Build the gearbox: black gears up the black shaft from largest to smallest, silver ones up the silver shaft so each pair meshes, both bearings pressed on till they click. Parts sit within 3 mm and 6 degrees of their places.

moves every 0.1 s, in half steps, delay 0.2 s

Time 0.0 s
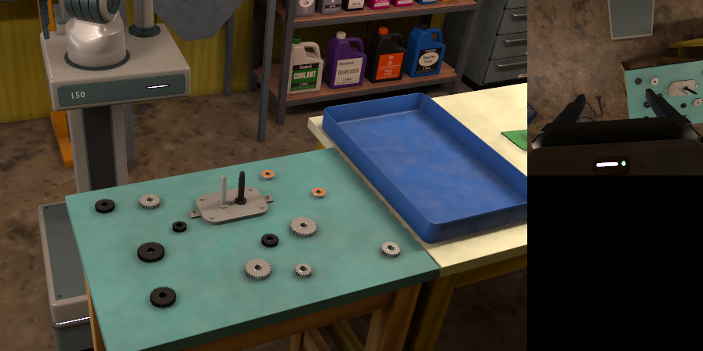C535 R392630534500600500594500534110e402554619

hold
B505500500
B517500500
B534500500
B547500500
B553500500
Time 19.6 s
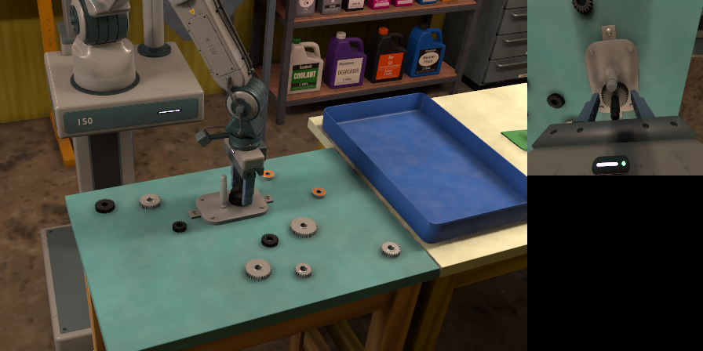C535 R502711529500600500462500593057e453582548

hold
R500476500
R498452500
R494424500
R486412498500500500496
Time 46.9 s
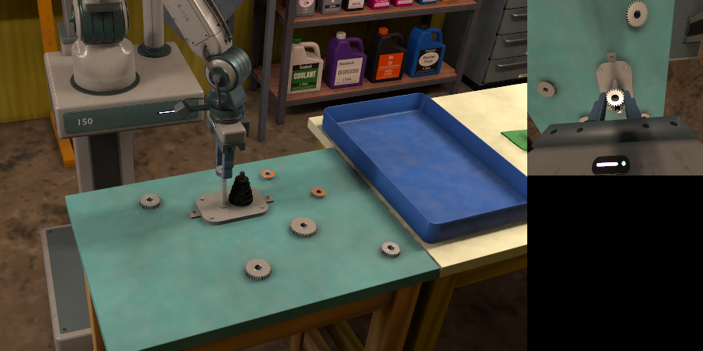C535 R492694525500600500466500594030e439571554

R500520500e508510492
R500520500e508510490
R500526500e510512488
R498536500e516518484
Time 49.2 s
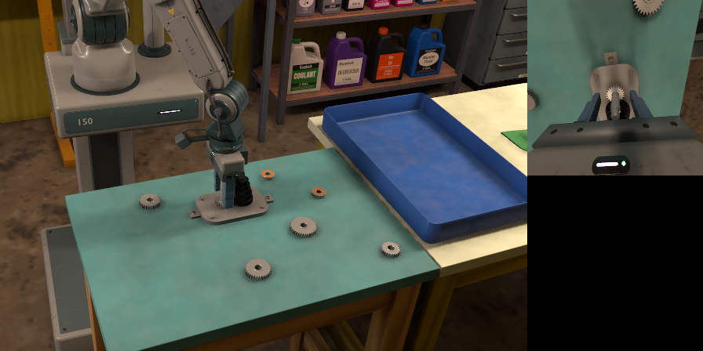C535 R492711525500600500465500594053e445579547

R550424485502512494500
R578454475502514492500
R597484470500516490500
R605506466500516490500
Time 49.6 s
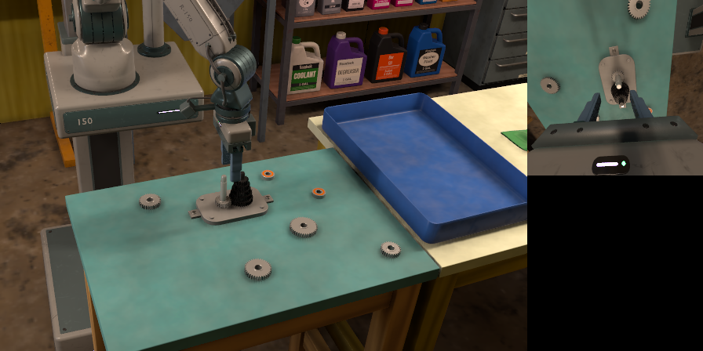C535 R495692524502600500469501595053e439572553

R605514466500518490500
R603520466502518488500
R603524466500518488500
R603526466500518488500
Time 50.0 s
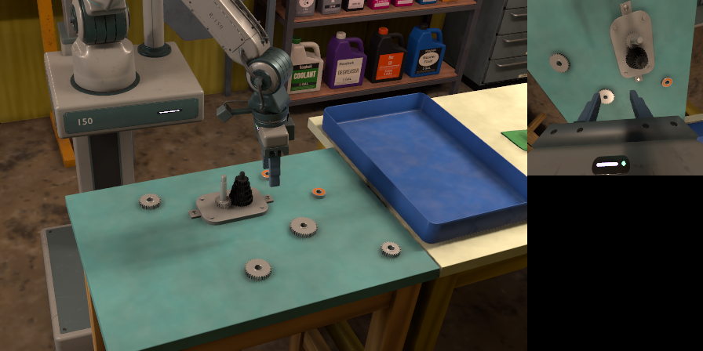C535 R519690516509600500482502598053e449580548

R603528468500518488500
R601532466500520488500
R601534466500520488500
R601534466500518488500
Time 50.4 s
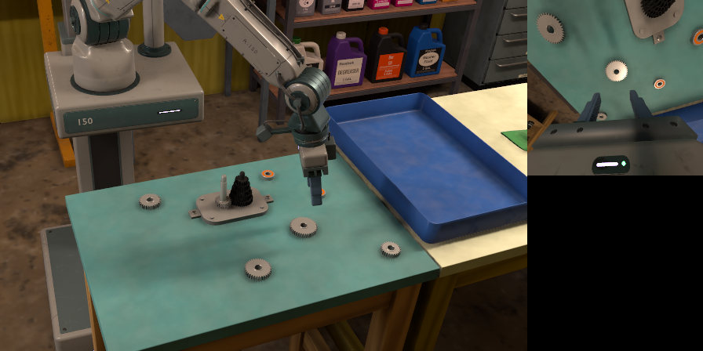C535 R541695509517598499495501600053e462594543

R599536466498516488500
R595536466498516488500
R589536467500514490500
R572530473500510492500
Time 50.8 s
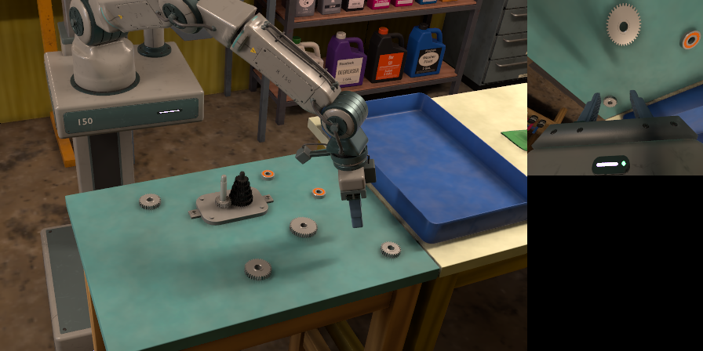C535 R560701503524597498507501600053e476612542

R550522481498508494500
R524510490
hold
hold
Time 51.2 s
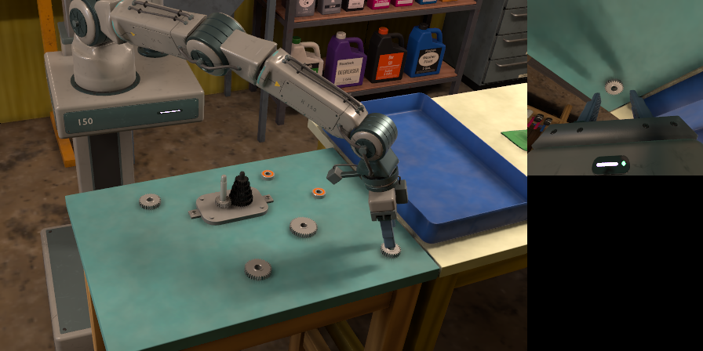C535 R578708497530595495517500599053e487633545

hold
R500516498
R502532498
R502538500
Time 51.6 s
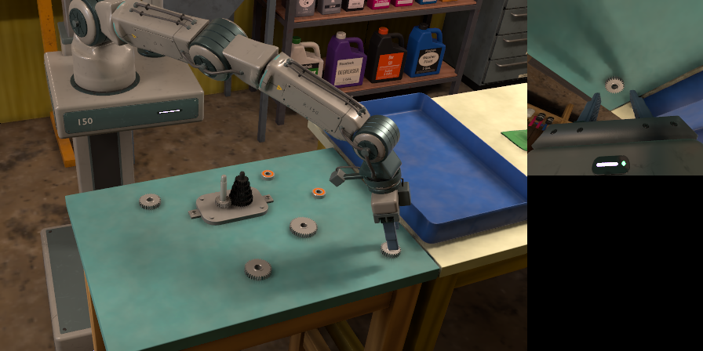C535 R579709496530595494517500598053e488635545

R500530500
R498516500
hold
hold
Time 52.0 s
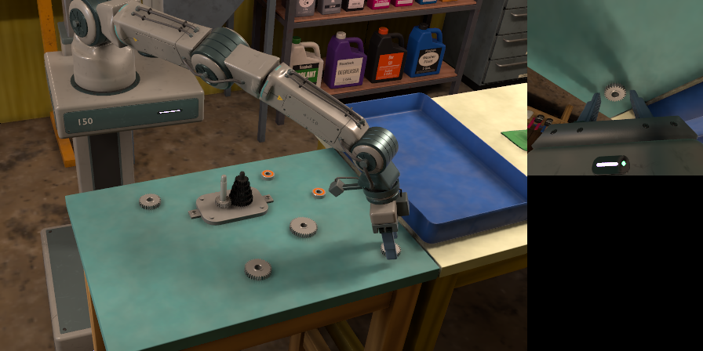C535 R579715496531595494517500598053e489640545

R500498498500500500460
R500500500500500500460
R500500500500500500460
R498500500500500500490
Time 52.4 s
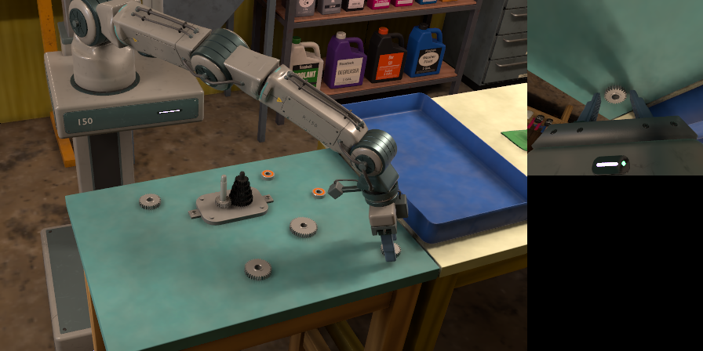C535 R579716496531595494517500598044e489640545

R500500500500500500490
R500500500500500500490
hold
hold
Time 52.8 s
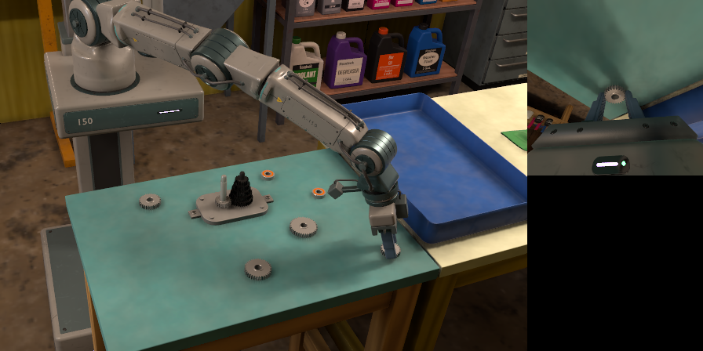C535 R579716496531595494517500598035e489640545

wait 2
R500478500
R498450500500498500500
R496418502500494500500
R490400504502490500500
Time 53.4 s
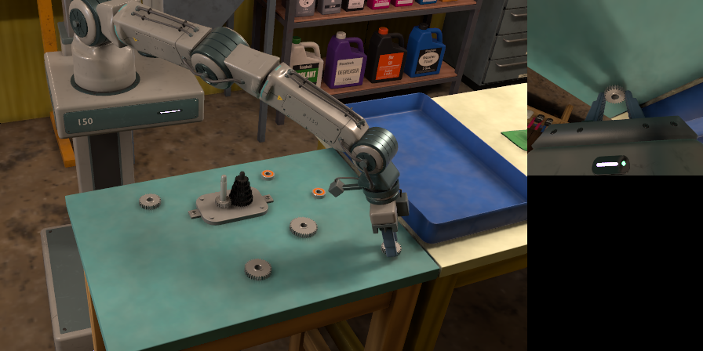C535 R579713496531595494517500598035e489639545

R478394510502488500500
R460398515500486500500
R438412521500486500500
R420428527500486500500
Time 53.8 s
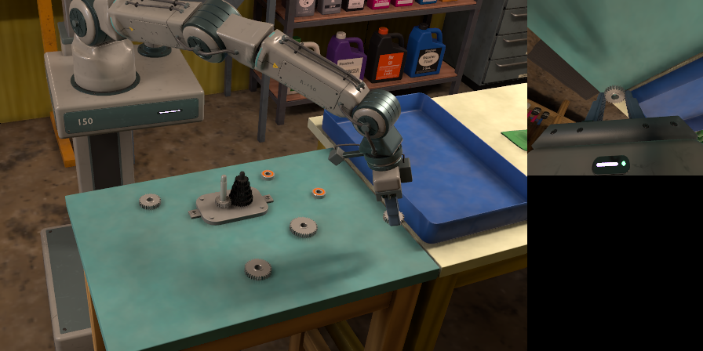C535 R576693497531595497510500599035e485625545

R405450532500484500500e408392490
R397468534500484502500e404408494
R393486534502484502500e410424499
R393498536502484500500
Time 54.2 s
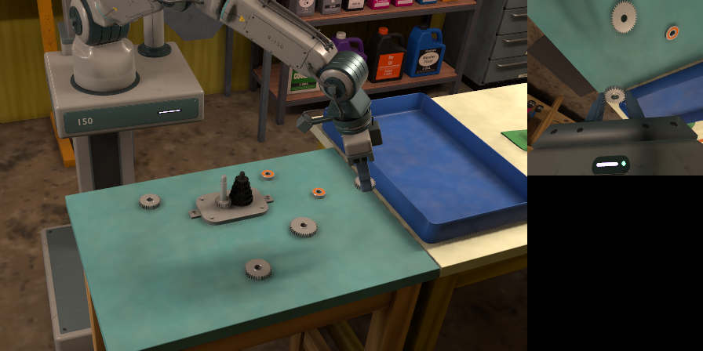C535 R558679503531595500499501600035e468599543

R393508536502484500500
R391514536500484500500
R393520534500484500500
R395524534502486500500
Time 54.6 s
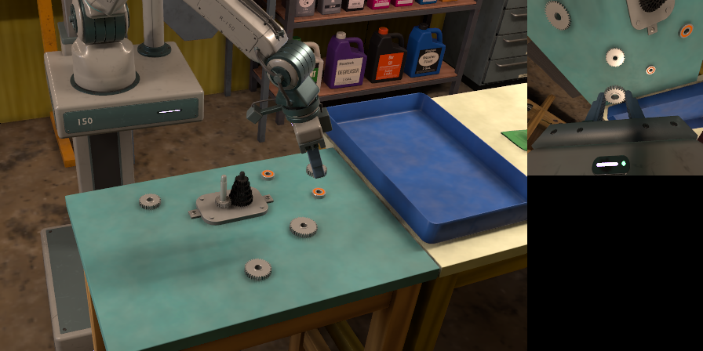C535 R538679510531595503489500599035e449584543

R397528532502486502500
R397532532500486502500
R401534532500486500500
R407534530500488500500
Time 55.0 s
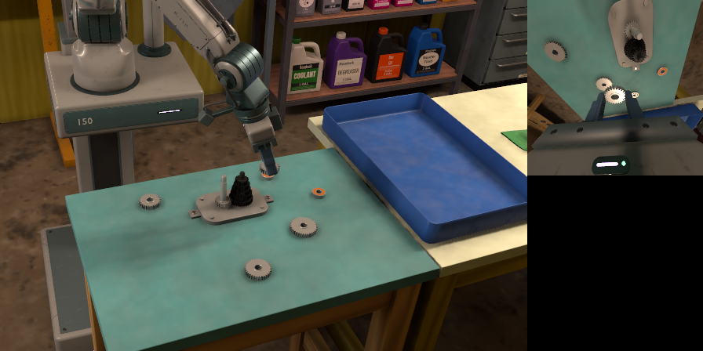C535 R512685518530595507477500597035e434577545

R426530525502492500500
R448522517500494500500
R474510510
R492502502
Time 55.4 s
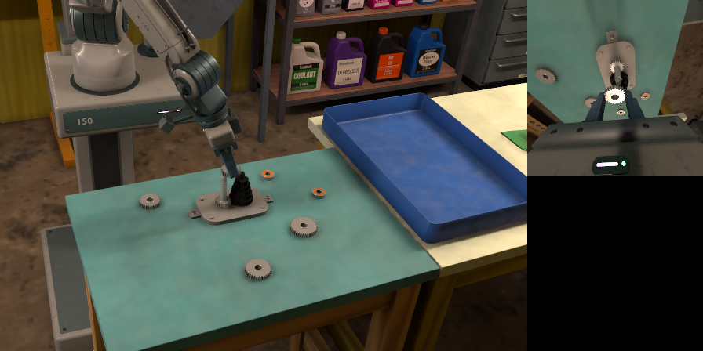C535 R496691524530595509470500595035e422574546

hold
hold
R500504500
R500508500
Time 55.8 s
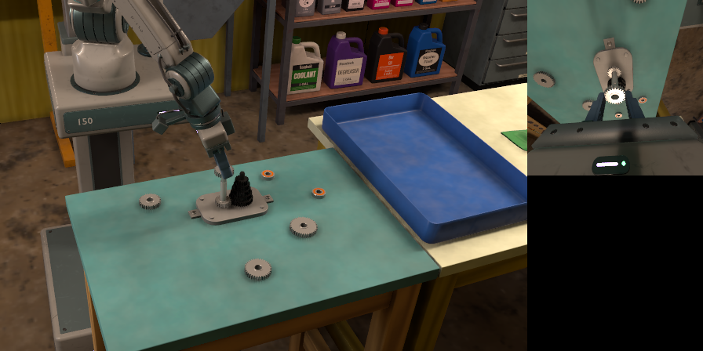C535 R492693525530595509469501595035e420574546

R500512500
R500516500
R500518500
R500520500
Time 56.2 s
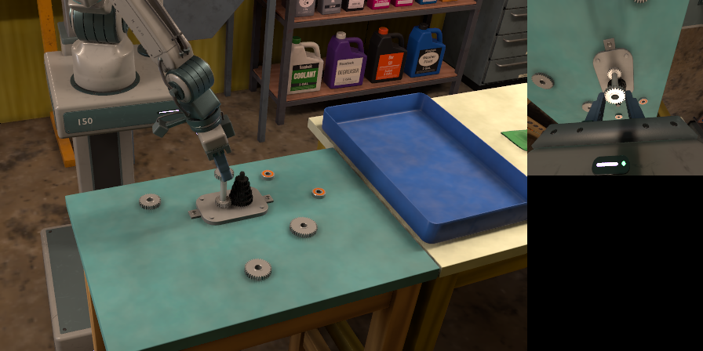C535 R492694525530595509469500595035e420575545

R500522500
R500528500
R500540500
R500548500
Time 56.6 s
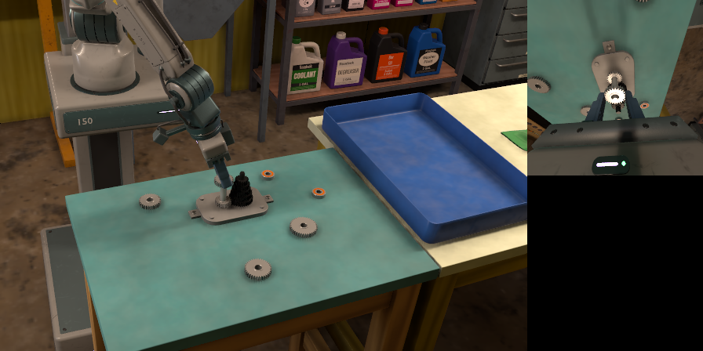C535 R492699525530595509469500595035e422577543

R500544498
R500532500
R500516500
hold
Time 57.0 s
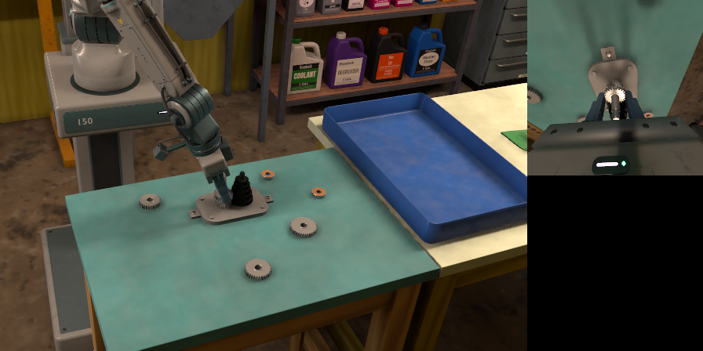C535 R492708525530595509469500595035e426582538

hold
R500504500500500502523
hold
R502502500500500500500
